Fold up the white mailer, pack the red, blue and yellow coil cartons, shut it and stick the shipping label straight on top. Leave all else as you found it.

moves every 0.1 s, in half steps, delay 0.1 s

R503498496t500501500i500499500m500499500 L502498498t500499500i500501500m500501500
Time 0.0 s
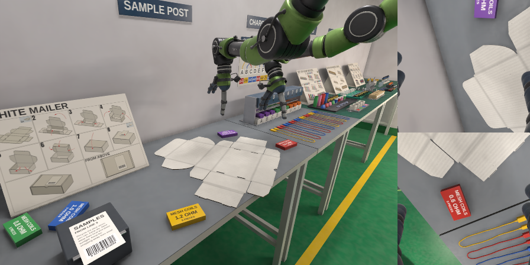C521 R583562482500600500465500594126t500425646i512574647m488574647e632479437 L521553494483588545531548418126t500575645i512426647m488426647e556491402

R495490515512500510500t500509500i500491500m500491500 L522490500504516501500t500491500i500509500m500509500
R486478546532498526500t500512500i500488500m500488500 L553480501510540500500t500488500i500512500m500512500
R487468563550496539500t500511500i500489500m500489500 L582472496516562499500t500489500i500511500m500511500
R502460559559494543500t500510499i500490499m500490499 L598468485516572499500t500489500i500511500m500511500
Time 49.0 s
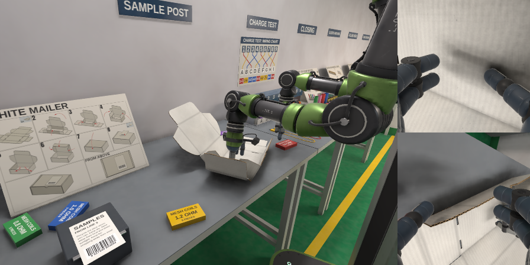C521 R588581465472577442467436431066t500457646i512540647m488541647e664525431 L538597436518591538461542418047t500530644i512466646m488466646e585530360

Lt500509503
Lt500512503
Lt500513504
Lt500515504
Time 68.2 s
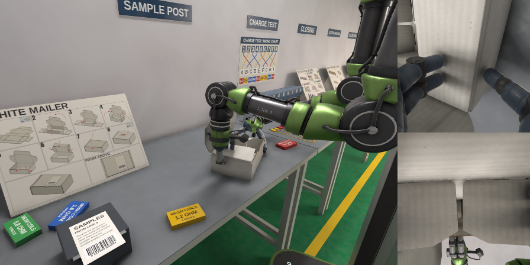C521 R555596468465553423592504462126t500413638i512576646m488578645e643531447 L525583420525581554465559427044t500531646i512470647m488470647e588531354

L508510510
L508510510496500501500i500501500
L508514512484502507500
L508520512476502512500
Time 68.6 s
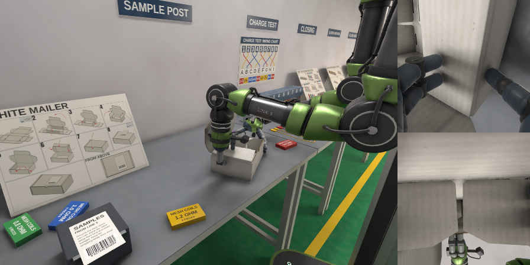C521 R555596468465553423592504461126t500413638i512576646m488578645e643531447 L526584422525581553465558427046t500532646i512469647m488470647e588531354

L508526512471500513500
L508532510471500515500
L507538507471500515500t500498500
L505534505476500512500i500501500
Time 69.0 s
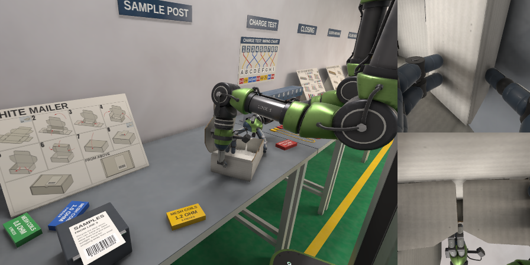C521 R555596468465553423592504461126t500413638i512576646m488578645e643531447 L527588423519589541461545420046t500532646i512469647m488469647e587531356

L504526503483500507500t500497499m500501499
hold
Li500502499
Rt500520509i500464507 L502504498m500501500
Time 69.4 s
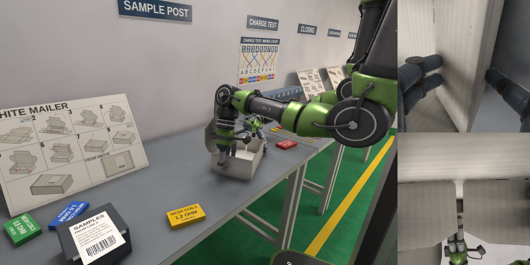C521 R555596468465553423592504462126t500413638i512576646m488578645e643531447 L527592423515593532460536416045t500531645i512470647m488470646e585531358

Lm500500501
Lt500494499i500505500m500504500
L501506496498500502500
L499510492493500503500t500495499i500504500
L498514489491500505500
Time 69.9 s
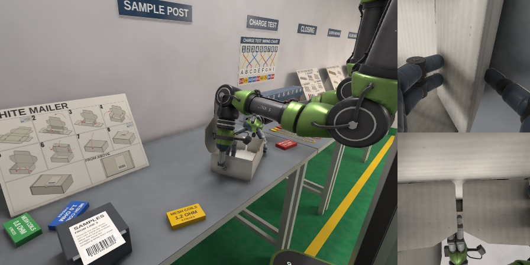C521 R555596468465553423592504462126t500412638i512575646m488578645e643531447 L527592423514594531459534415042t500529644i512471646m488471646e585531358

L498514489489500504500t500497500
L496514487489500504500t500497500i500505499m500505499
L496514487489500504500i500505499
L497514485489500504500t500497500
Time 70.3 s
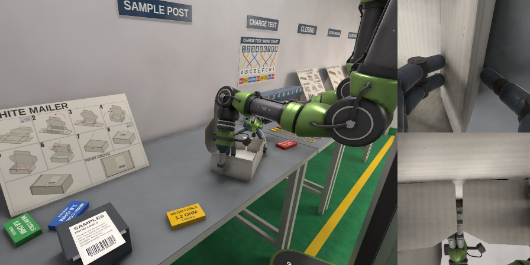C521 R555596468466553423592504462126t500412638i512575646m488577645e643531447 L526594422512596526459529414037t500526644i512473646m488473646e585531359

L497514485489500506500t500497500i500505500m500504500
L497512485489500506500t500496500i500505500m500504500
L496510487t500496499i500506499m500505499
Lt500495499i500507499m500506499
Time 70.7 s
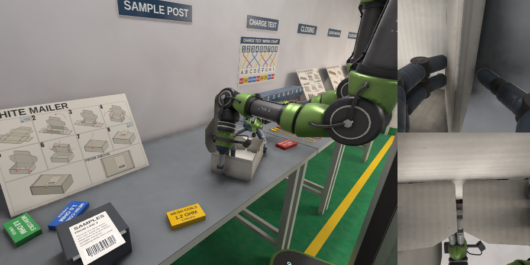C521 R555596468465553423592504462126t500412638i512575646m488577645e643531447 L526596420509597521458523412030t500522644i512475646m488475646e584530359

Lt500495499i500508499m500507499
R500498498500500500500 L500500498500500500500t500495499i500509499m500508499
Lt500496499
Lt500495499i500511498m500510498
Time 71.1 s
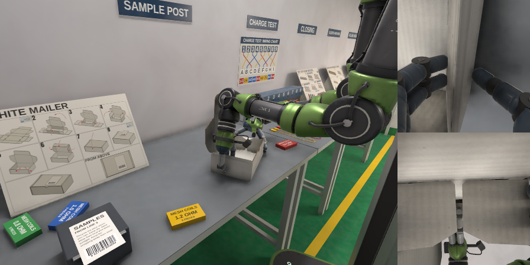C521 R555596468466553422593504462126t500416639i512567649m488578645e643531447 L525596420509597520458522412023t500518643i512479646m488478646e584530359

Ri500479504m500486505 Lt500492497
Lt500490497i500509498m500508498
Lt500489496m500508498
Lt500489496i500509497m500509498
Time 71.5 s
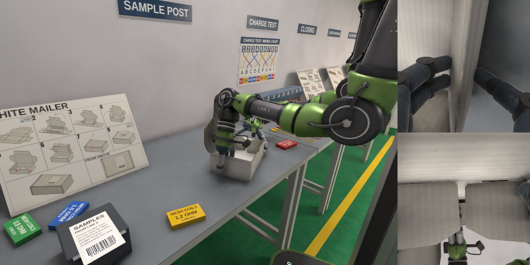C521 R555596468466553422593504462126t500416639i512567649m488578645e643531447 L525596420509597520458522412021t500518643i512480646m488480646e584530359

L501504492498500500500t500488496i500510497m500510498
L502510488496500501500t500487495m500510497
L500512486493500503500t500486495i500512497m500511497
L500514486491500503500t500487495i500513496m500513496
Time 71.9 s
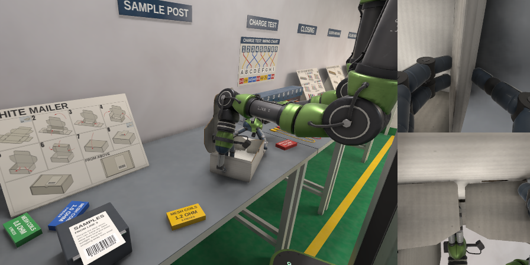C521 R555596468466553422593504462126t500416639i512567649m488578645e643531447 L525596419508598519458521412017t500514642i512481646m488480646e584530359

R500500498 L502514488491500503500i500514495
Rt500516507i500480504 L502514490491500503500t500489496i500515495m500515495
L503514492
L503514492494500501500t500490496i500515495m500515495
